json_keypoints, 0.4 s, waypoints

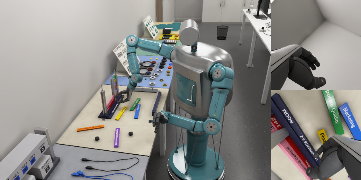R 489 -362 94, 88 -38 -30, -22 23 -95, 19, tips 14 23 124, 15 70 125, 6 43 73. L 542 236 221, 70 70 -17, -13 -12 -98, 32, tips 14 -23 125, 21 -70 125, 4 -70 125. Base. Camera 1105 1110 1005, -41 -78 -47, -87 49 -6
{"right": {"points": [384.3, -316.3, 130.1, 493.7, -366.3, 112.7, 485.1, -357.5, 76.1], "thumb": [14.3, 23.0, 124.1], "index": [14.9, 70.4, 125.0], "middle": [6.3, 42.8, 73.2]}, "left": {"points": [458.4, 151.9, 241.5, 538.4, 232.6, 195.0, 545.2, 238.6, 246.1], "thumb": [14.4, -23.3, 124.7], "index": [21.5, -69.9, 125.2], "middle": [4.5, -70.4, 124.9]}, "base": [0.0, 0.0, 0.000]}

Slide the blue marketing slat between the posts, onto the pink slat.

{"right": {"points": [416.9, -345.2, 248.0, 519.6, -409.4, 238.2, 517.8, -395.8, 203.2], "thumb": [14.8, 23.6, 124.1], "index": [14.9, 70.3, 125.7], "middle": [6.3, 43.5, 74.2]}, "left": {"points": [458.5, 151.9, 241.4, 538.5, 232.6, 194.8, 545.3, 238.6, 246.1], "thumb": [14.5, -23.2, 124.7], "index": [21.4, -69.9, 125.2], "middle": [4.5, -70.5, 124.9]}, "base": [0.0, -0.1, 0.000]}
